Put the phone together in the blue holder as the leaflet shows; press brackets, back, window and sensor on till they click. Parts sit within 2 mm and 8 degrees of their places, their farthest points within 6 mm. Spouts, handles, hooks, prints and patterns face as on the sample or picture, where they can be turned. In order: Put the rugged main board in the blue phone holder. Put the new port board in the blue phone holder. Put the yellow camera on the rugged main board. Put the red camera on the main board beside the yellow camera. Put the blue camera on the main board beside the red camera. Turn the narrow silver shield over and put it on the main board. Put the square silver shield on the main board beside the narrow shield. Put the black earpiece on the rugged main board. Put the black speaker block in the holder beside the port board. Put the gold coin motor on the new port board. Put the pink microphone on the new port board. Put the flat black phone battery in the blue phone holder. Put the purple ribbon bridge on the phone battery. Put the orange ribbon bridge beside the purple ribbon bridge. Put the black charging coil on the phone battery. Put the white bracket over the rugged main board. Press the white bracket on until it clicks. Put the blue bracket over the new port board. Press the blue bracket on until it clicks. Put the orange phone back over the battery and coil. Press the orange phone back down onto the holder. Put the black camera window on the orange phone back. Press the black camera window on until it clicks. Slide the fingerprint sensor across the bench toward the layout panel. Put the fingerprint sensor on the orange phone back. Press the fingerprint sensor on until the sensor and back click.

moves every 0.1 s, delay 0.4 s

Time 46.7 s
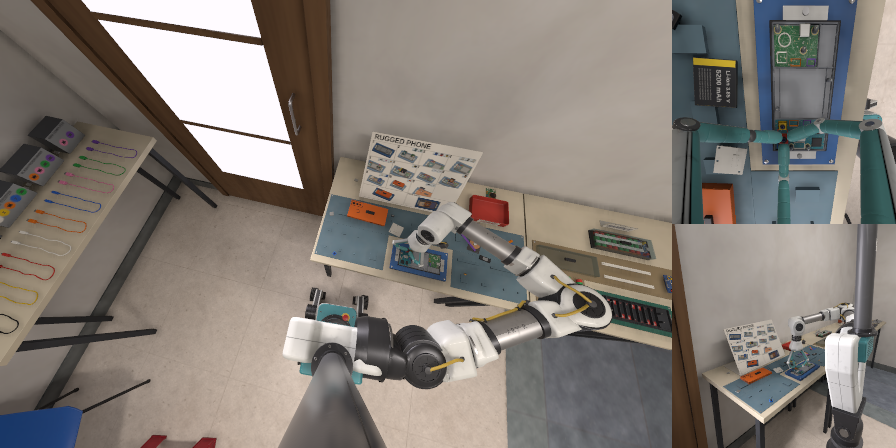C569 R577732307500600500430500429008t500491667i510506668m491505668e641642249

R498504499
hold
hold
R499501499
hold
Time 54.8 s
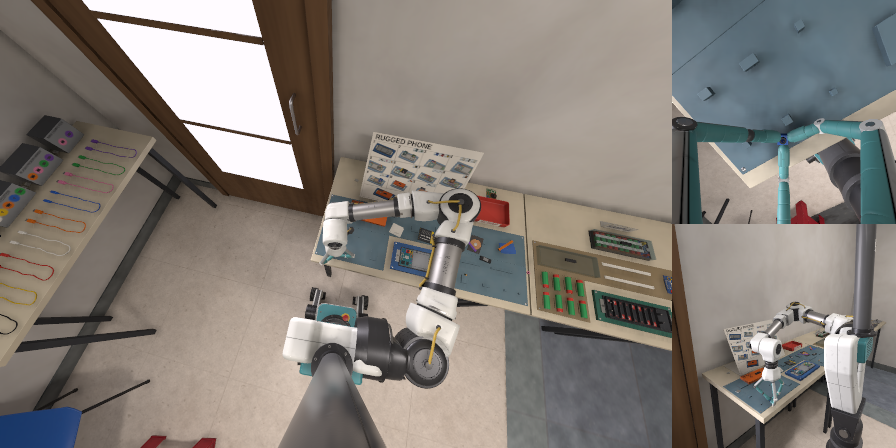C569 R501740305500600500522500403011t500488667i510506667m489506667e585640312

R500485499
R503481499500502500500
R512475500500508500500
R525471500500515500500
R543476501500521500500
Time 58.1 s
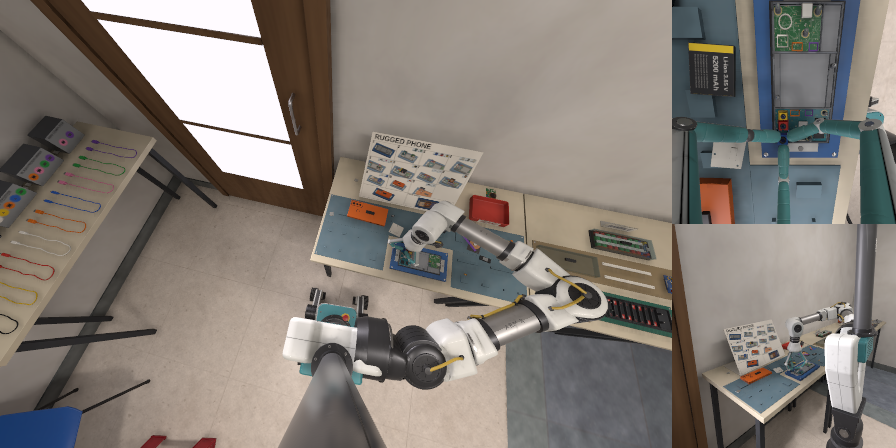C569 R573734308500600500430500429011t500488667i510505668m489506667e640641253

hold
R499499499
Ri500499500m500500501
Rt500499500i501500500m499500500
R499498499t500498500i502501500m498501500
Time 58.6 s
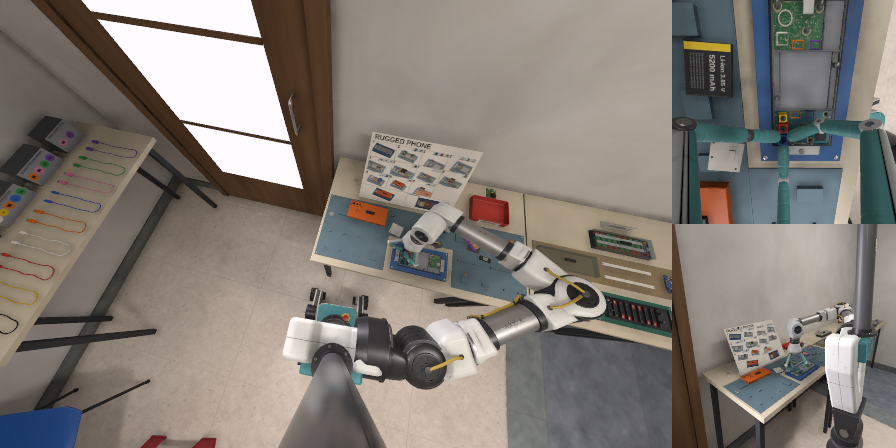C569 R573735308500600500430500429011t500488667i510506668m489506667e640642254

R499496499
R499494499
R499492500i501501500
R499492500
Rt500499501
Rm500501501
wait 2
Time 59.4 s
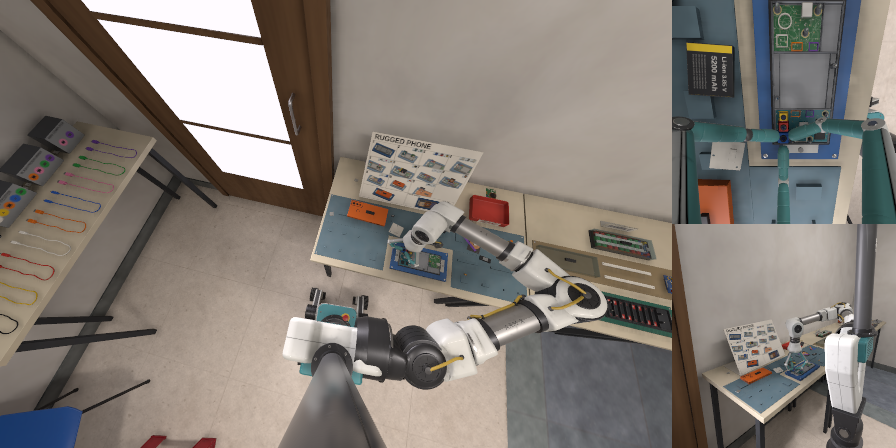C569 R573734308500600500430500429015t500486667i513507668m487507667e640641253

R498499499i500500499
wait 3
Rt500503500i498499500m503498500
R498499499t500505500i496498500m505497500
Rt500505500i496498500
Rt500505500i496498500m505497500
R499501500t500505500i496498500m505497500
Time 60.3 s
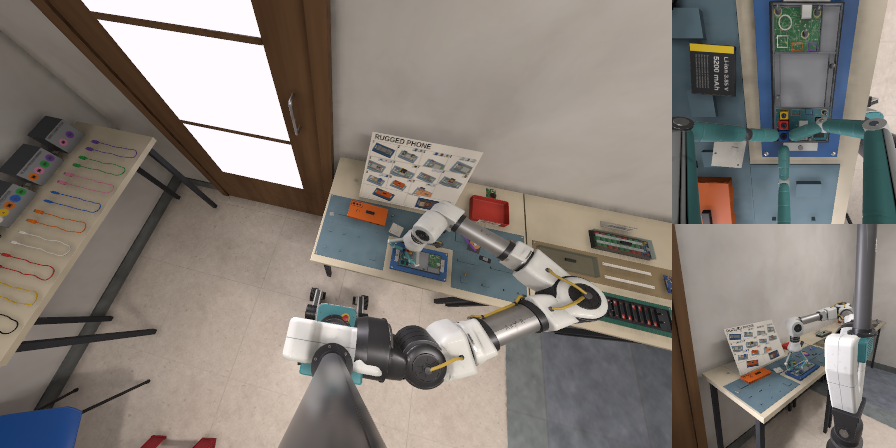C569 R573733308500600500430500429016t500486668i513507667m487507668e640641253

R499504500t500505500i496498500m505497500
R499507499t500504500i496498501
R499509499t500501499i499499500m502499499
R499510499t500504497i496497497m505496496
R499511499t500507496i493495495m509495494
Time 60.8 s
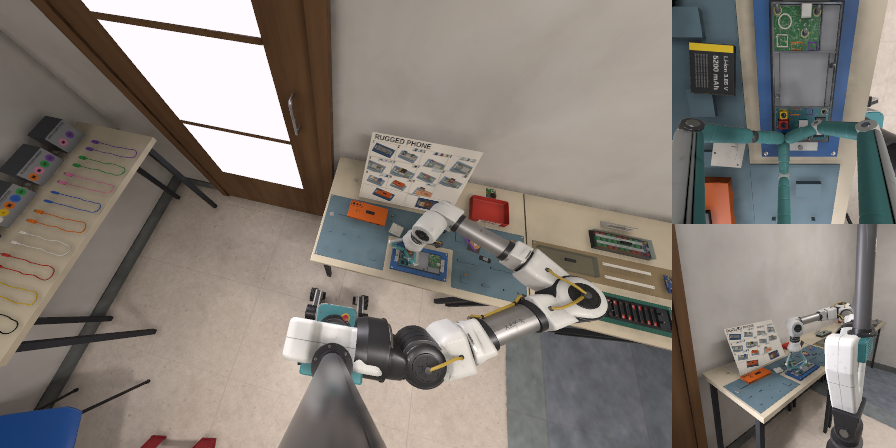C569 R573733308500600500430500429000t500494668i506504667m495503668e640641253

R499510499t500508496i490494494m511493494
hold
hold
R500504498t500507498i491495496m510493496
R500498498t500502500i495497498m505496498
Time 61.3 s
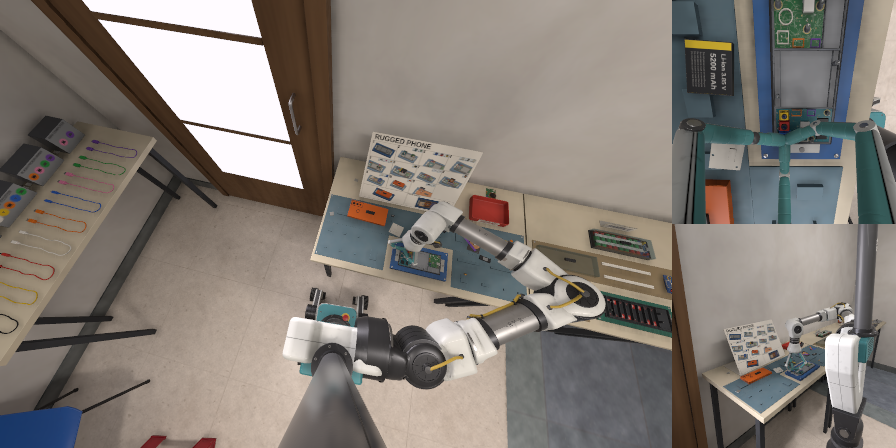C569 R573735309500600500430500429000t500496665i505503666m496504666e640642254

R500489499t500494501i503501500m497501500
R499481499t500488502i509505501m491504501
R499477499i509505502m491505501
R498480499e501492495
Rt500498501
hold
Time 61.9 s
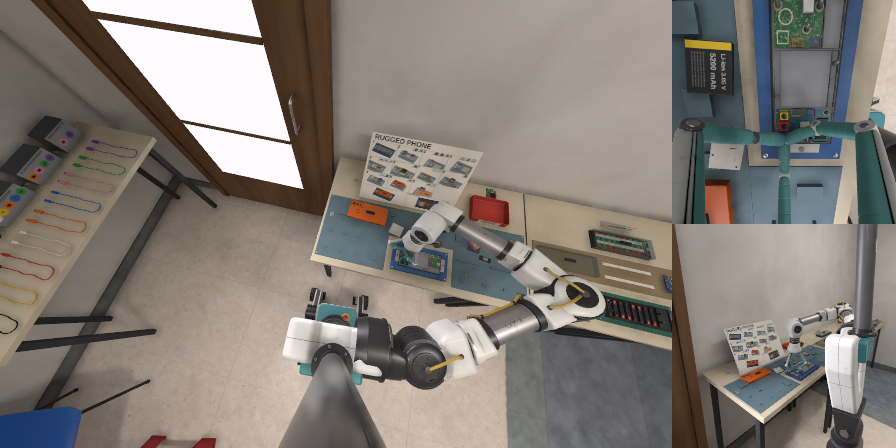C569 R573734308500600500430500429000t500494666i506503666m495503666e640642254

hold
hold
hold
B500502501
B500509511
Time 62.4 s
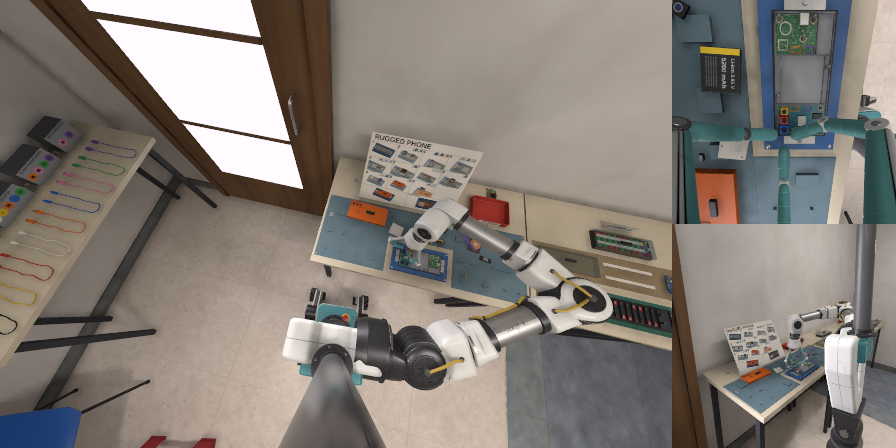C569 R573728308500600500430500429020t500484668i514508668m486508667e640639252

B499522529
B498534544
R492497501 B497540550
B498536546
B499524532
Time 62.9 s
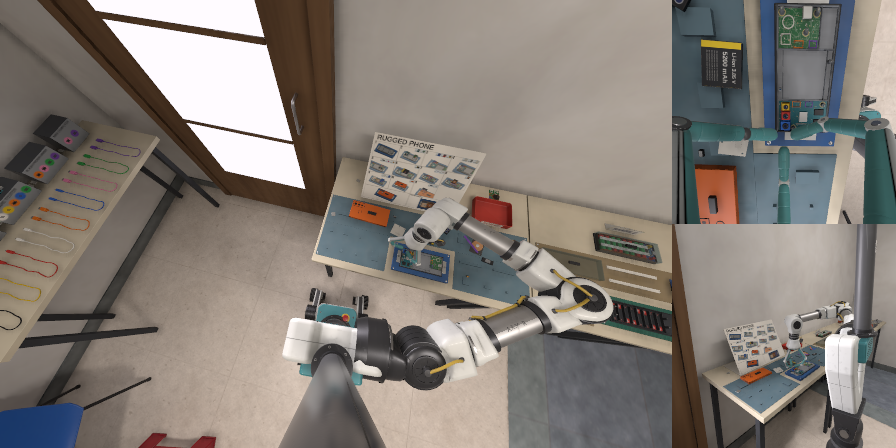C569 R571728308499600500430500429020t500484668i514508668m486508667e638639252

hold
hold
hold
hold
hold
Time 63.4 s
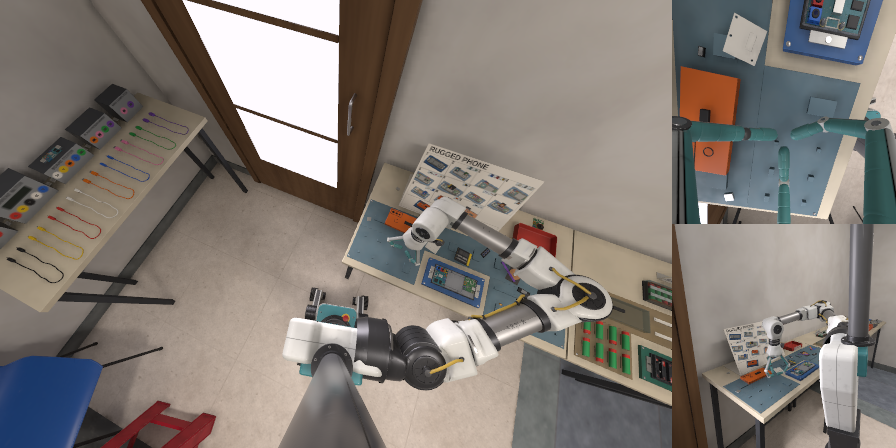C569 R574727307501600500430501428020t500484668i514508668m486508667e644638252

hold
hold
hold
hold
hold
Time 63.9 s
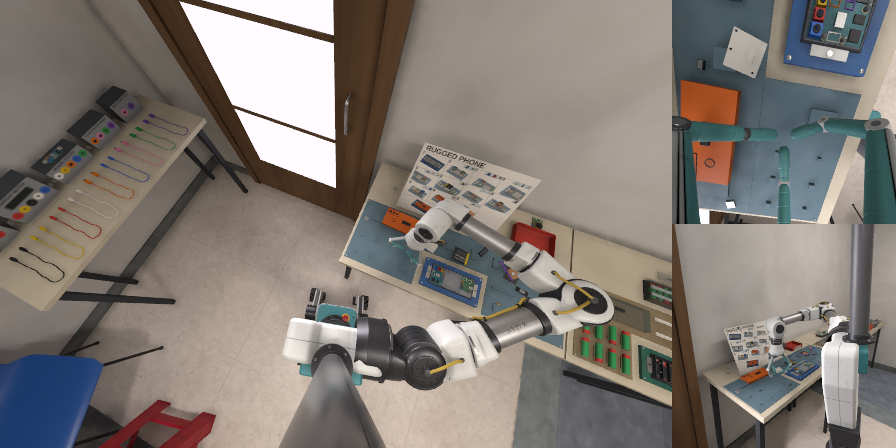C569 R572728308499600500430500429020t500484668i514508668m486508667e639639251

R499491500t500501500i499499500m501499500
R498485502500498500500t500502499i497498499m502499499
R497483511499491498500t500510494i489494493m511494493
R495488521497481497500t500502499i498499499m502499499
R492494534495470495500t500508497i491495496m509495496
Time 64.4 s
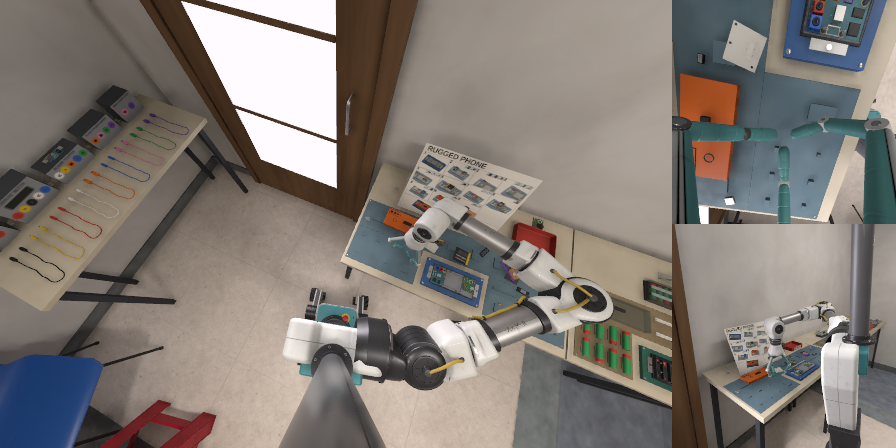C569 R573727308500600500430500429020t500484668i514508668m486508667e640639252

R490499543494462494500t500497504i504502504m496502504e474488552
R489501547494457493500t500497503
R489502550494456493500i505503503
R489502550493455494500
R489502551491455495500
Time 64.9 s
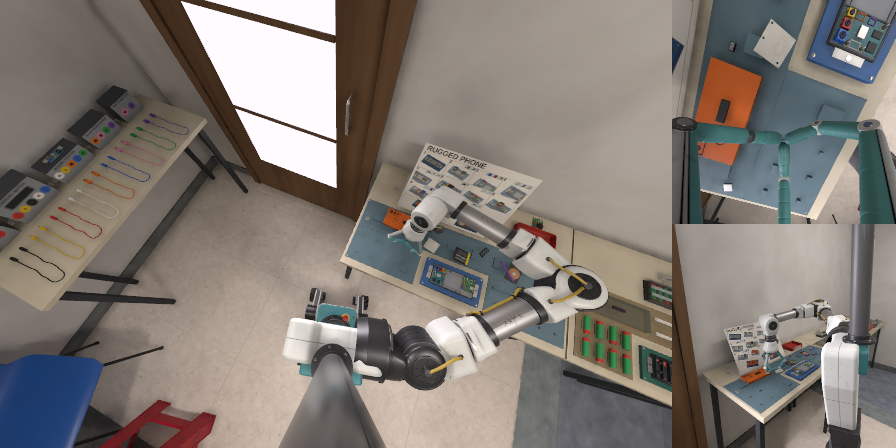C569 R571723315504600497447499415001t500492664i506503664m495503663e637636259

R489503551489455495500
R489503550488456496500e458500545
R489503550488456496500
R489502550487456497500
R489503550486456497500
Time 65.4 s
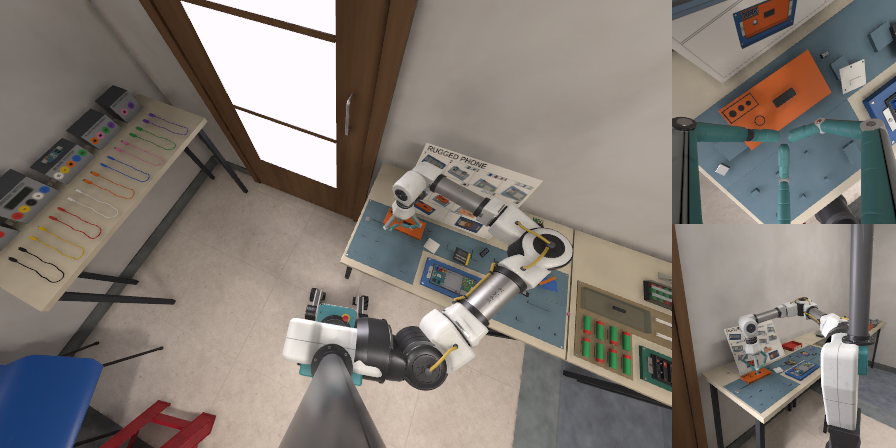C569 R569724335515598491506491401012t500488668i511506667m489506667e623633281

R489503550485457498500
R491502550484457498500
R493502551484458498500
R501501555487467498500
R510501558492477498500
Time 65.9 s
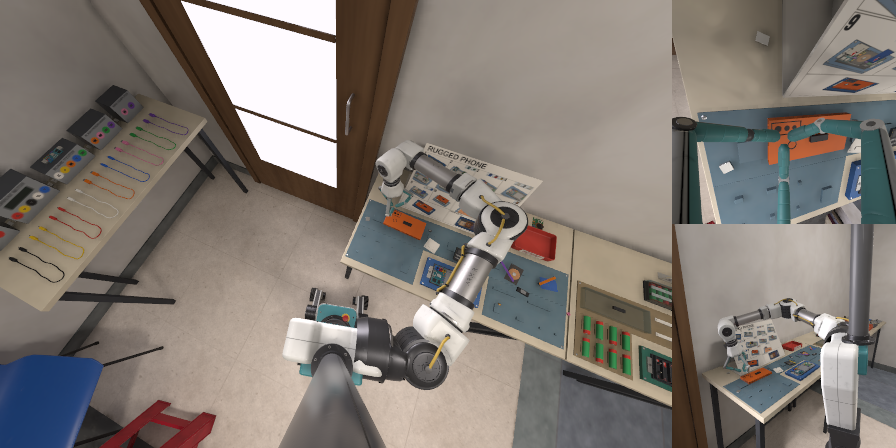C569 R566726355527595486560472425012t500488668i511506667m489506667e606634299

R517501555496488499500
R520502545499494500500
R517506529
R513509514
R507508504
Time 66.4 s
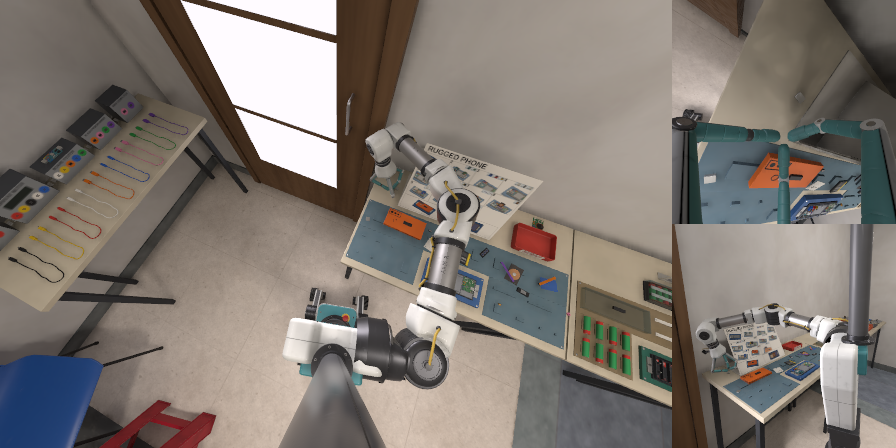C569 R567727376536592482585460466012t500488668i511506667m489506667e585639311

hold
R501501499
hold
hold
R499499499
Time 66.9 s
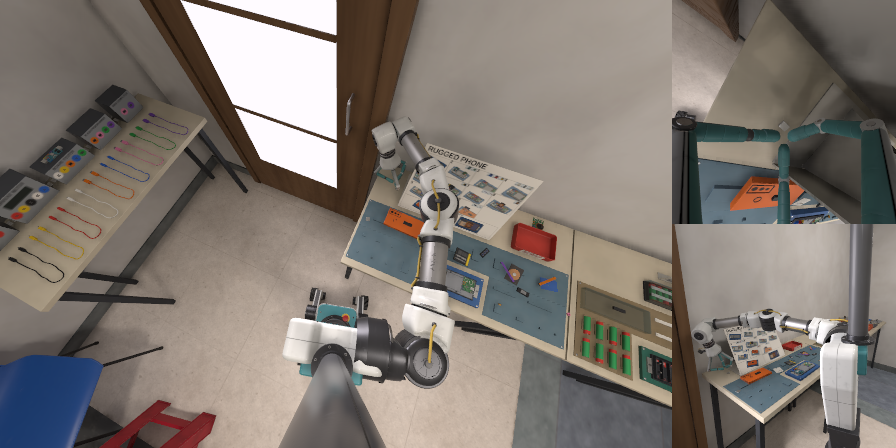C569 R573730386536592483586460469012t500488668i511506667m489506667e575645315

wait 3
R500504497500498500500t500505500i496498500m504498500
R502509495499497500500
R505515494498495500500t500505500i496498500m504498500
R506518493498495500500t500505500i496498500m504498500
R506517494499496500500t500505500i496498500m504498500
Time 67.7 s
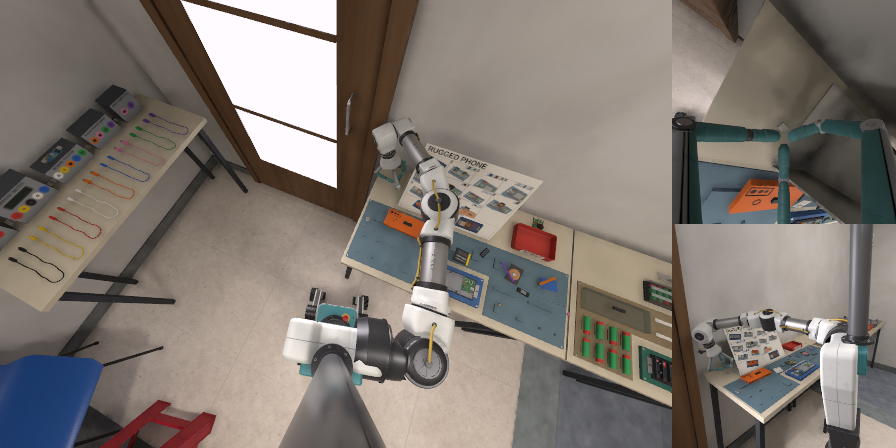C569 R574730386537592483586460469012t500488668i511506667m489506667e576646315

R505514495499497500500t500501499i499499499m501499499
R504510496t500503498i496497498m504497498
R502508497
R501505498t500504498i496498498
hold
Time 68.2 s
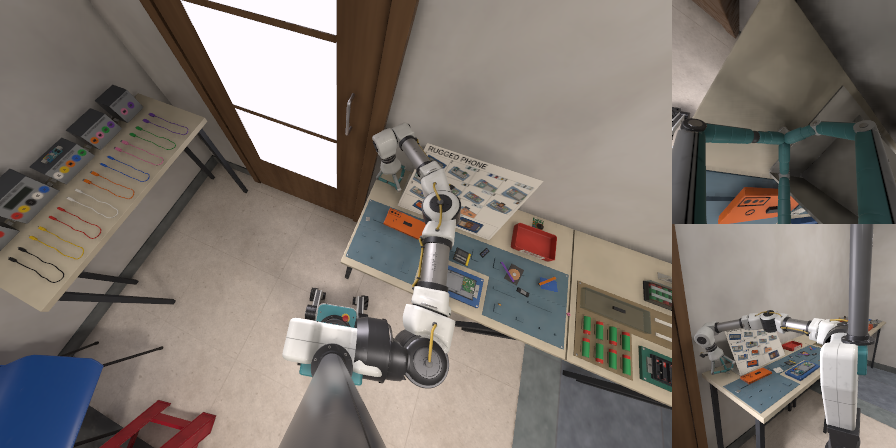C569 R576736385537591483588460474000t500495668i506504668m494504668e578648314

R495501500
R491501503
R486501505
R483500505t500503499i495497497m505496497
R482500506t500507496i491495494m508494494
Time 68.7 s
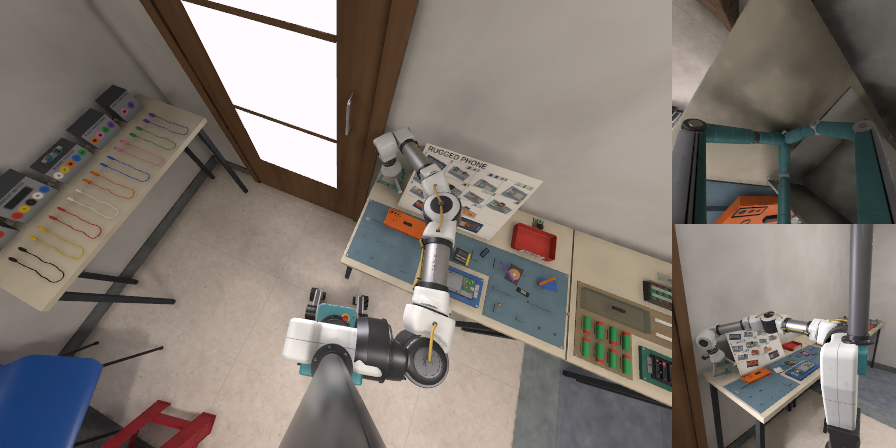C569 R577739384537591483588459476000t500496667i506503668m495503668e579649314

R482498506t500509494i489494493m510494493
R482498506
R482498506t500508495
R482498506
R482498505
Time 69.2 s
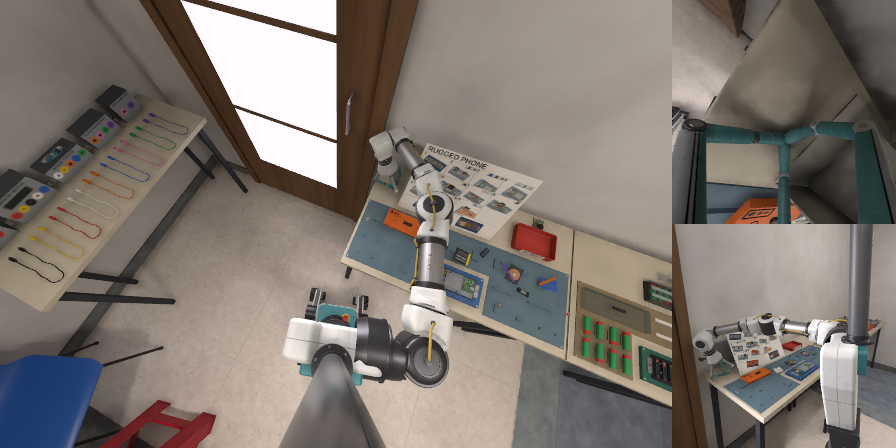C569 R572740386537591483588459476000t500496667i506503668m495503668e574651316

R483499505t500503499i495497498m504497498
R485499504t500501499i497498499m502498499
hold
R494498501i497498498
hold
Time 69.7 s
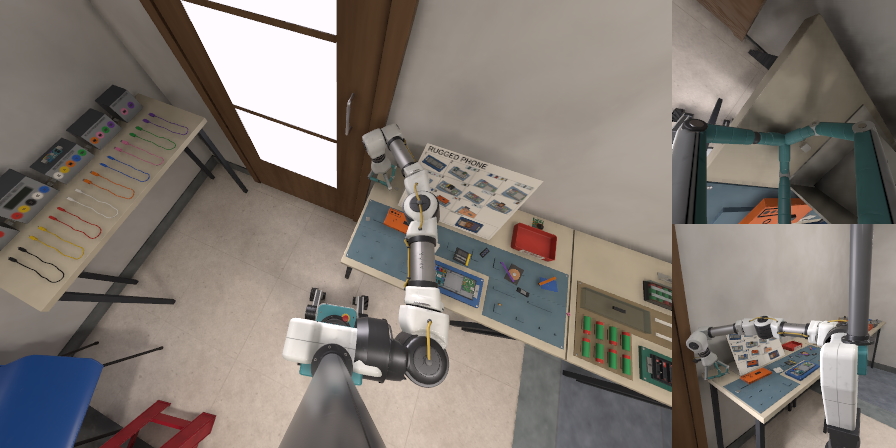C569 R565740389537591483588459476000t500497667i505503667m495503667e565653317

hold
hold
Ri497499498
hold
hold
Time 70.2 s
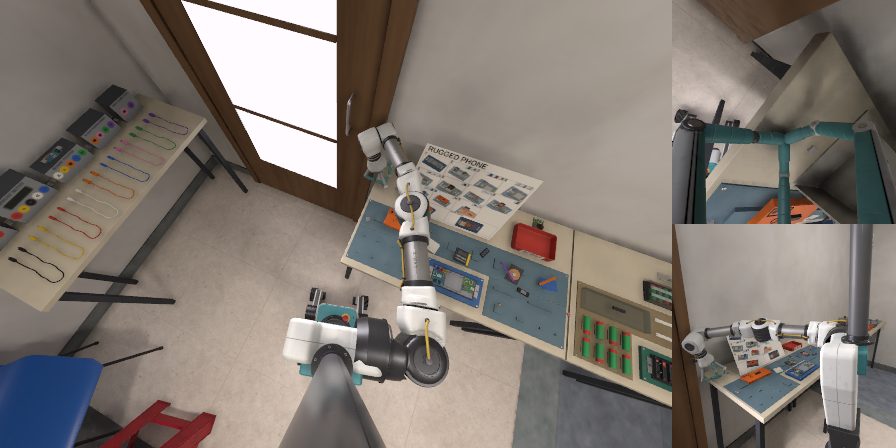C569 R562740391537591483588459476000t500495667i505503668m495503668e560655318

hold
hold
R500498497
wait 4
R498495499500498501500t500501499i498499499m502499499
R497491499500495504500t500495499i503502499m497502499
R499488499500487510500t500489500i508505500m492505500
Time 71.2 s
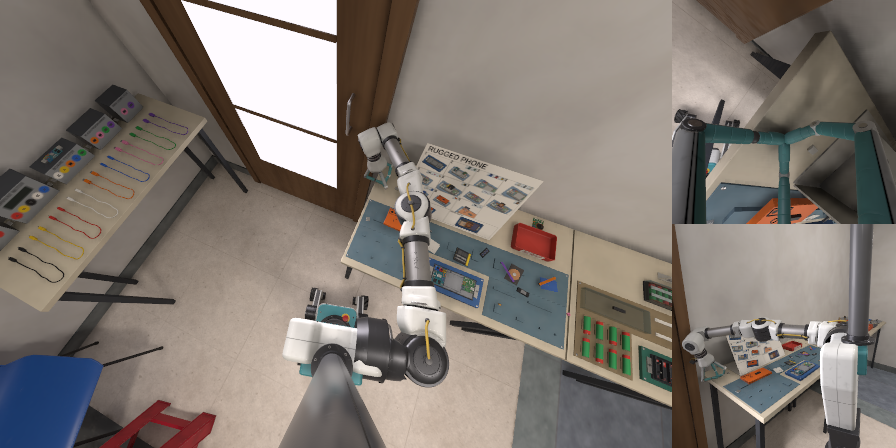C569 R562740390537591483588459476000t500495667i505504668m495503667e560655318

R501488498500479517500t500488500i510506500m491506500
R504489497501472521500t500493501
R505490497502469524500i503501500m497501500
R504490497503469523500
R504492497503472520500t500501500i499499500m500499500
R502493498503478516500
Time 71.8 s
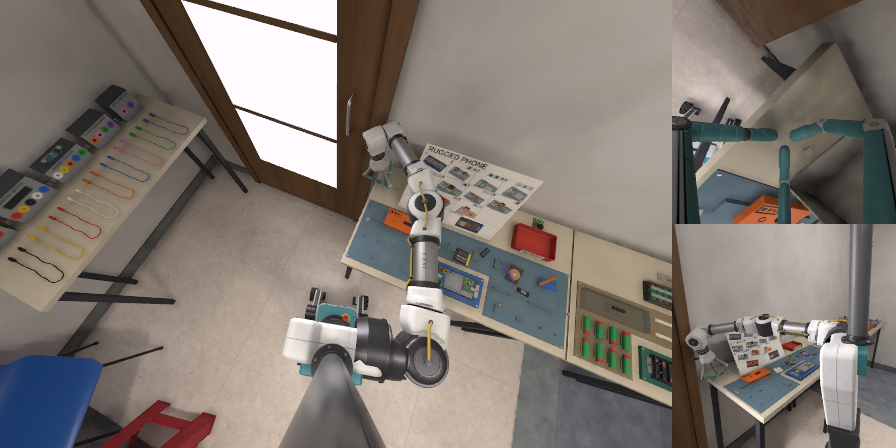C569 R562737391529595488595470490020t500483667i514509668m487509667e569651317

R501495499503485511500
R500496499502491506500
R499498499501496503500
hold
R499499499
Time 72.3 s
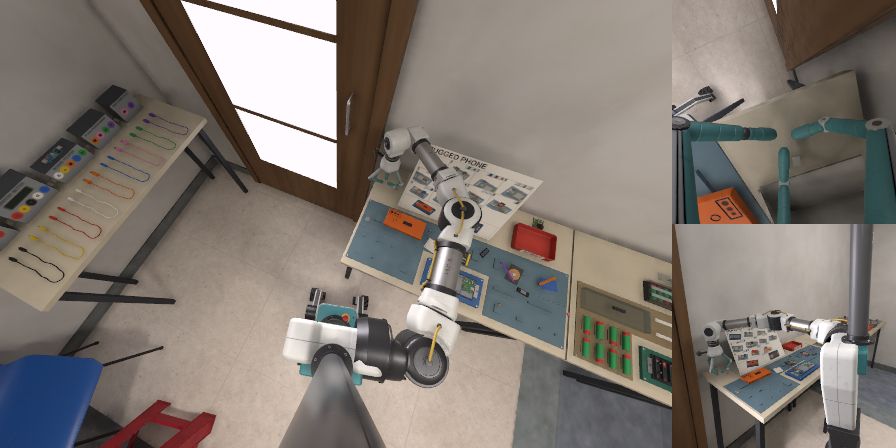C569 R561735391504600499596497527021t500483667i515509668m485509667e590649310

hold
hold
hold
hold
hold
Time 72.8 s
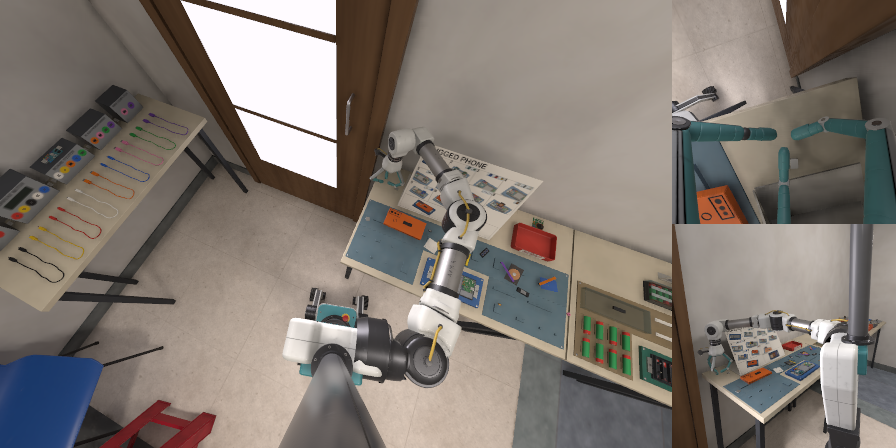C569 R561734391500600500595500532021t500483667i515509668m485509667e593650308

R499492499t500497500i503501500m498501500
R499485499
R500474499i502501500m498501500
R500467498
R500468498e499484500
R499474498
R499484498
hold
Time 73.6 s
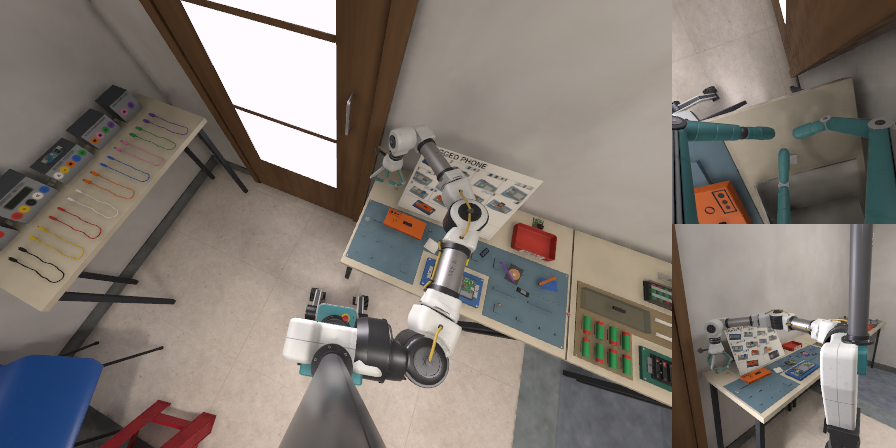C569 R561731391500600500595500532026t500480668i517510668m483510667e594648308

hold
hold
hold
hold
hold
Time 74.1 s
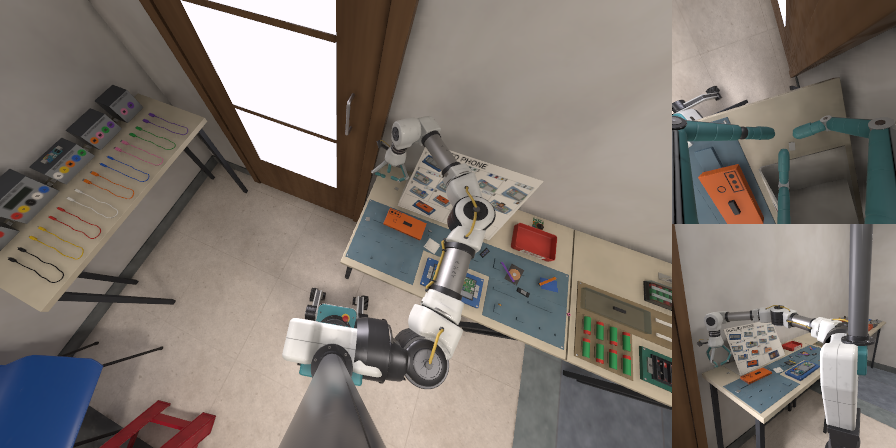C569 R562722391500600500595500532027t500480668i517510668m483510667e594642307

R498499500
hold
hold
R499499499
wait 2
Rt500506506i492496505m508495505
hold
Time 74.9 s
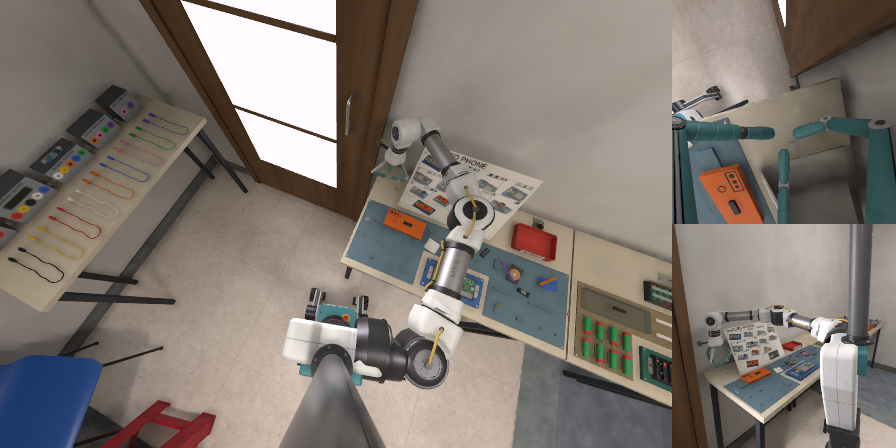C569 R561722391500600500595500532027t500480668i517510668m483510667e593642307

Rt500506505i492495504m508495504
Rt500507505i492495504m509495504
Rt500507505i492495504m509495504
Rt500507504i491495503m509495503
Rt500507504i495498504m505498504
Rt500507504i497499505m502500505
Rt500507504i499500505m500501505
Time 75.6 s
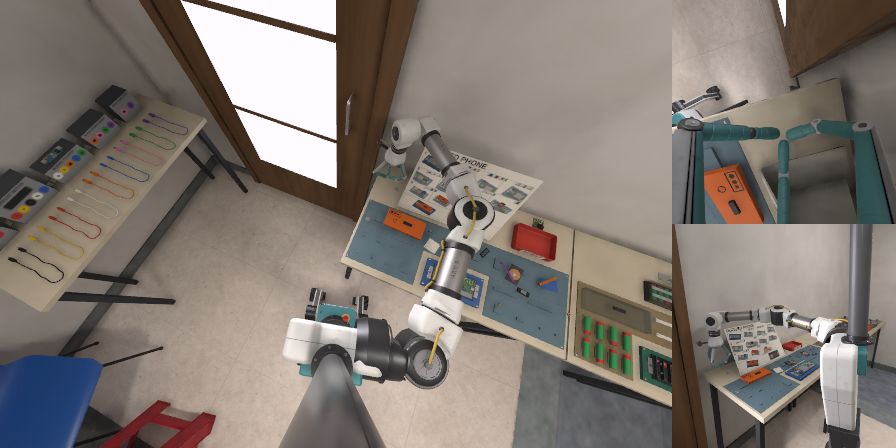C569 R561722391500600500595500532006t500488676i507504674m493504674e594642307

Rt500507503i501501505m499501505
Rt500509502i503501505m497501505
Rt500512499i504501505m496501505
Rt500514496i505501505m495501505
Rt500516495i505502505m495501505
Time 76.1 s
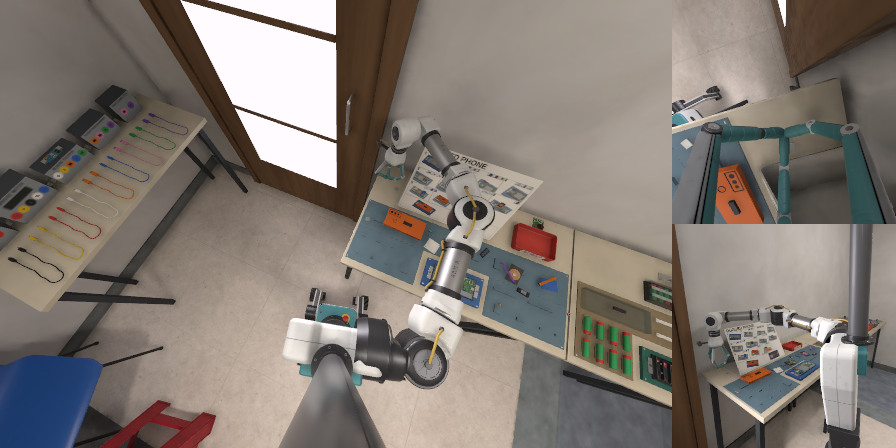C569 R561722391500600500595500532000t500495686i505504685m495504685e594642307

Rt500508503i496497504m504497504
Rt500514495i497498504m504498504
Rt500517491i499499504m501499504
Rt500515490m498501503
hold
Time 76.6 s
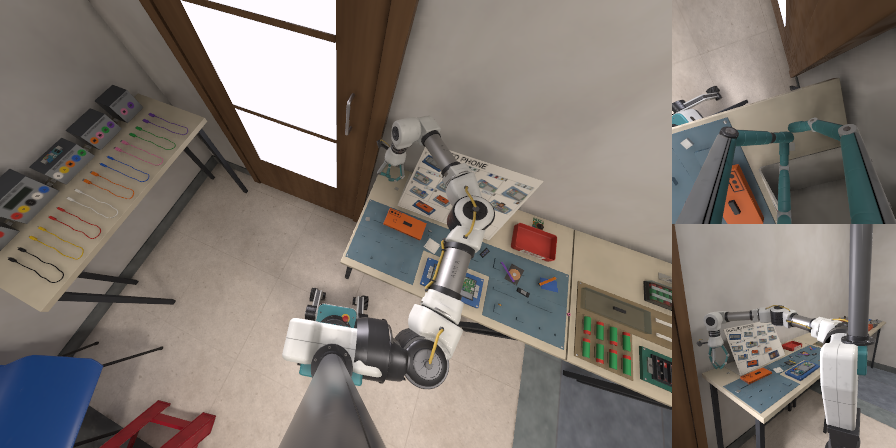C569 R561722391500600500595500532015t500512685i513507694m488507694e594642307

hold
hold
hold
hold
hold
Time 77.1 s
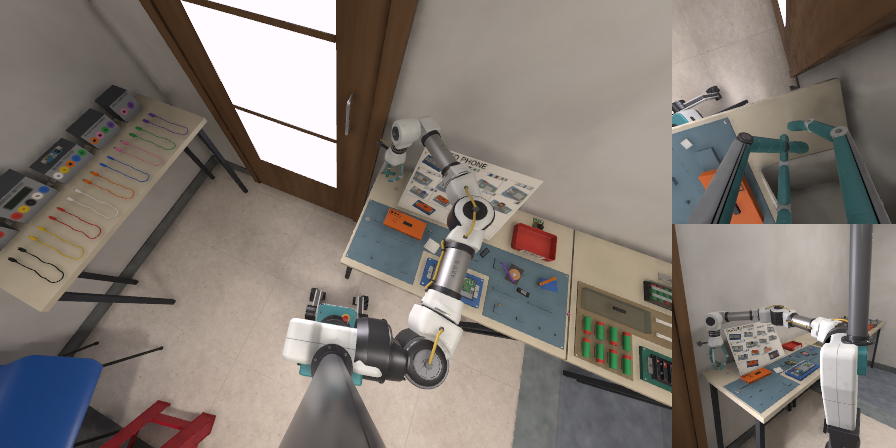C569 R561722391500600500595500532027t500534676i511506700m489507700e594642307

R499491499
R499484499500501500500
R500482498500509499500
R500487498499519498500
R501493498499530497500
R501497498499538497500
R502498498499543496500
R502499497499545496500
R502499498500546495500
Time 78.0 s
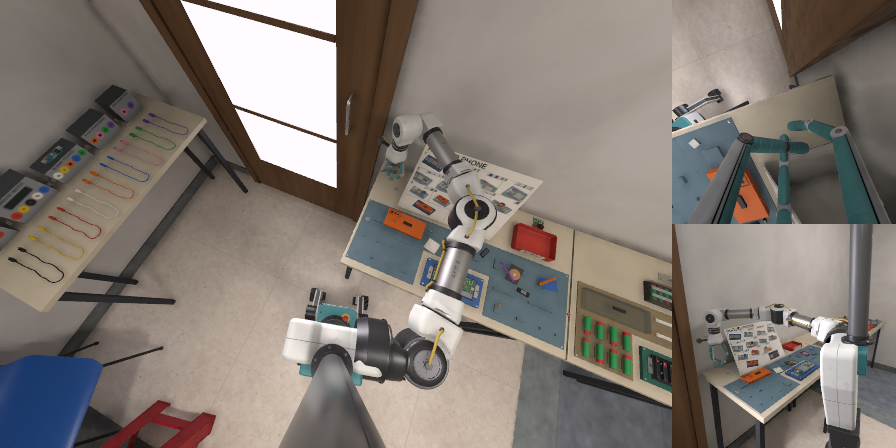C569 R562717391500600500597500525027t500534676i511506700m489507700e593640307

R502500498500546495500
R502500498501546495500
R503500497501546495500
R503500497502546494500
R503500498502546494500
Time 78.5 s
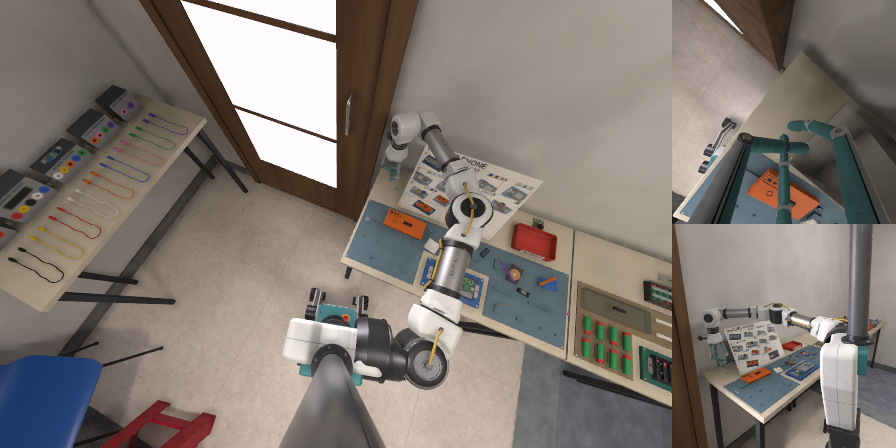C569 R563717390504600497595495468027t500534676i511506700m489507700e591639308

R502500498502546494500
R502500498502546494500
R502500498503546493500e489499504
R502500498503546492500
R502499498504545492500
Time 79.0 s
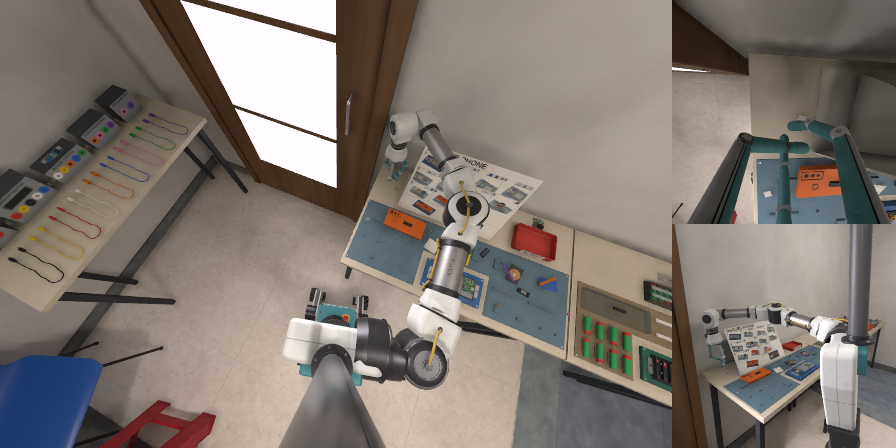C569 R565718390509599494556490418027t500534676i511506700m489507700e589639309

R502500497504545492500
R503500498504545492500
R503500497504546492500
R502500498505545491500
R502500498506545491500
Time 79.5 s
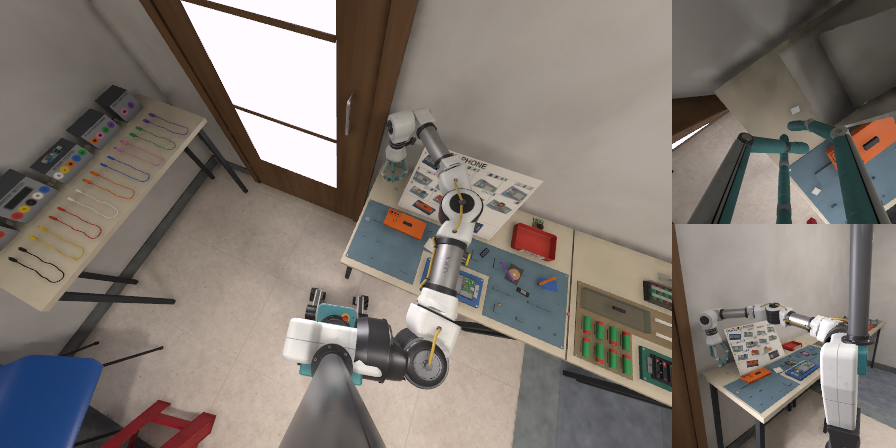C569 R566718389513599491496491400027t500534676i511506700m489507700e585639311

R502500497507545490500
R503500497507545490500
R503500498507545490500
R503500498507545490500
R502500498507545490500
